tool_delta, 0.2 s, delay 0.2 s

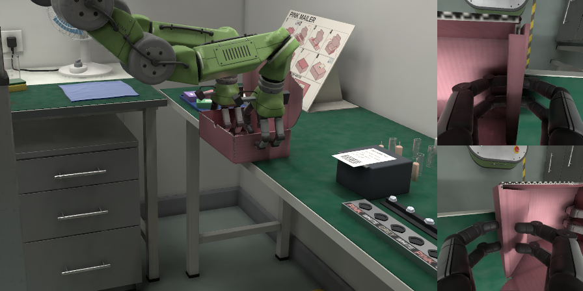R 107 480 1448, -12 95 27, -37 -30 88, 22, tips 18 -24 134, 18 14 124, -18 15 124, -18 -22 129. L 28 530 1644, 0 100 1, -40 -1 92, 3, tips 18 11 128, 18 -9 128, -18 -9 128, -18 11 129. Base. Camera 1281, 1 32 95, 100 -2 0

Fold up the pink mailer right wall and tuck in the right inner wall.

R499498514520500500529t500491496i500518509m500517508r500493503 L501500508501501500497t500488493i500519487m500520487r500478486 B500500500
